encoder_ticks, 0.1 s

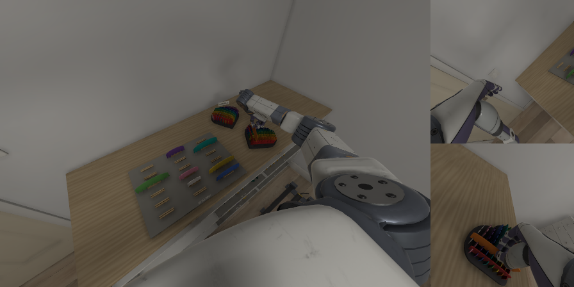R joints 53 48 -57 63 37 -98 116, 573 -520 99, 1 6 -100, -28 -96 -6, 0, tips 16 41 124, 21 54 122, 4 53 124, -10 41 67, -21 38 63. L joints -51 79 97 111 93 -99 10, 357 513 489, 0 0 -100, -100 0 0, 96, tips 15 12 123, 21 -106 124, 4 -106 125, -13 -107 122, -28 -104 102. Torso joints 831. Base. Head -26 50. Camera 119 -34 688, 57 -28 -77, -44 -90 0
2654,2589,1399,2770,2467,929,3368,0,16,41,124,21,54,122,4,53,124,-10,41,67,-21,38,63,1470,2944,3155,3309,3106,922,2160,96,15,12,123,21,-106,124,4,-106,125,-13,-107,122,-28,-104,102,831,0,0,2048,1748,2621

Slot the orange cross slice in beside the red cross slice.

2650,2586,1399,2763,2464,937,3369,0,17,52,120,20,47,120,4,48,122,-11,40,67,-21,38,63,1470,2944,3154,3309,3106,922,2160,96,15,12,123,21,-106,124,4,-106,125,-13,-107,122,-28,-104,102,831,0,0,2048,1749,2621
